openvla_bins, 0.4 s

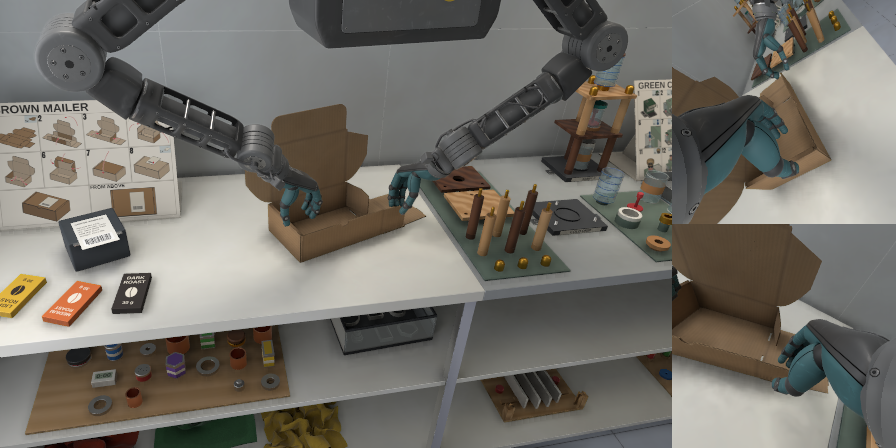R 155 -46 1330, -31 88 36, -46 -47 76, 26, tips 15 26 125, 21 67 126, 4 68 125, -12 68 122. L -83 -17 1222, -9 79 60, -80 30 -52, 50, tips 15 -14 125, 21 -79 125, 4 -79 126, -13 -79 122. Base. Camera 762, 5 -83 -55

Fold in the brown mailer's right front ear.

132 126 130 126 128 132 69 128 128 128 128 128 128 128 128 128 128 128 128 148 124 160 122 118 116 133 128 128 128 128 128 128 128 128 128 128 128 128 128 128 128
